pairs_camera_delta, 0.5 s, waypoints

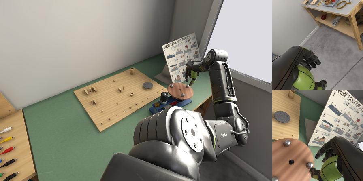R 300 -50 752, 1 77 64, -19 -63 75, 14, tips 15 26 124, 15 67 125, 7 43 74, -10 40 66, -22 39 60. L -374 567 -197, -1 77 64, 91 -27 33, 41, tips 15 -19 124, 21 -75 125, 4 -75 125, -13 -75 121, -28 -76 109. Base. Head -70 40. Camera 592, 0 -77 -64

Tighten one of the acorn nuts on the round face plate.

R: position x=-1 y=+18 z=+15 rotation rx=+0.1 ry=+0.5 rz=+0.7 grip=-2 thumb thumb_x=+0 thumb_y=+2 thumb_z=+0 index index_x=-1 index_y=-1 index_z=+0 middle middle_x=+0 middle_y=+0 middle_z=+0 ring ring_x=+0 ring_y=+0 ring_z=+0 little little_x=+1 little_y=+0 little_z=+0 | L: position x=+0 y=+0 z=+0 rotation rx=+0.0 ry=+0.6 rz=+0.4 grip=-1 thumb thumb_x=+0 thumb_y=+0 thumb_z=+0 index index_x=+0 index_y=+0 index_z=+0 ring ring_x=+0 ring_y=+0 ring_z=+0 little little_x=+0 little_y=+0 little_z=+0 | base forward=+0 left=+0 turn_left=+0.0
